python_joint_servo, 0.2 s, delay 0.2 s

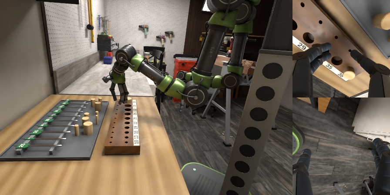R joints 5 -10 101 12 -106 19, 416 -230 691, 37 -5 -93, 84 -41 36, 126, tips 0 -75 146, 12 74 147, -12 74 147. L joints 24 2 118 20 -88 152, 473 356 874, -5 0 -100, 98 -17 -5, 40, tips 0 28 145, 12 -29 147, -12 -29 147. Torso joints 594. Base. Camera -89 927 1177, 53 -78 -34, -81 -58 6
right.servo_j([0.088, -0.181, 1.755, 0.212, -1.849, 0.331])
right.gripper.move(0.126)
right.move_thumb(0.000, -0.075, 0.146)
right.move_index(0.012, 0.074, 0.147)
right.move_middle(-0.012, 0.074, 0.147)
left.servo_j([0.413, 0.030, 2.066, 0.344, -1.538, 2.651])
left.gripper.move(0.040)
left.move_thumb(0.000, 0.028, 0.145)
left.move_index(0.012, -0.029, 0.147)
left.move_middle(-0.012, -0.029, 0.147)
torso.move(0.594)
base.move(0.000, 0.000, 0.000)

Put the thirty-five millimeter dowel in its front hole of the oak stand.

right.servo_j([0.088, -0.181, 1.755, 0.212, -1.849, 0.332])
left.servo_j([0.688, 0.088, 1.988, 0.396, -1.517, 2.575])
left.gripper.move(0.041)
left.move_thumb(0.000, 0.030, 0.146)
left.move_index(0.012, -0.030, 0.147)
